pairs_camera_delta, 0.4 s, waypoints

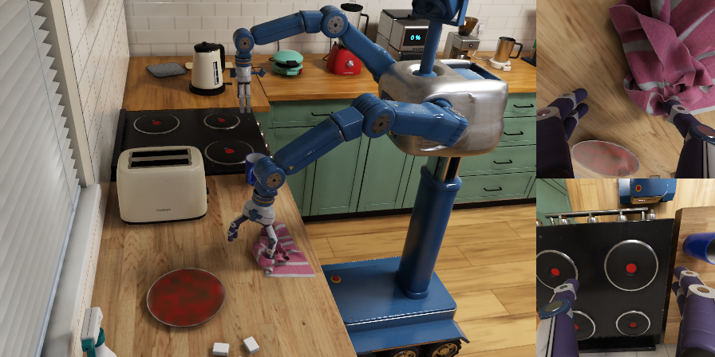R -97 -285 1771, -5 84 54, 19 54 -82, 126, tips 0 -75 146, 12 74 147, -12 74 147. L -49 189 1349, -22 86 46, 86 40 -33, 105, tips 0 62 145, 12 -60 147, -12 -61 147. Camera 931, 5 -84 -54

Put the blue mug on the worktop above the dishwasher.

R: position x=+0 y=+0 z=+0 rotation rx=+0.0 ry=-0.1 rz=+0.1 | L: position x=+17 y=-88 z=-32 rotation rx=+0.7 ry=-0.2 rz=-1.9 grip=+1 thumb thumb_x=+0 thumb_y=+1 thumb_z=+0 index index_x=+0 index_y=+0 index_z=+0 middle middle_x=+0 middle_y=+0 middle_z=+0
